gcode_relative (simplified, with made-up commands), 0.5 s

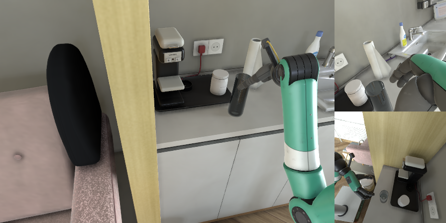R 53 -527 238, 25 -63 -74, -94 -35 -1, 102, tips 21 -3 153, 30 119 155, 6 119 155. Camera 534 54 656, -20 -75 -63, -96 27 -1

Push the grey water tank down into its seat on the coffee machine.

G91 G1 X-51.2 Y-24.4 Z11.1 A-1.3 B-0.7 C-2.8 S101.7
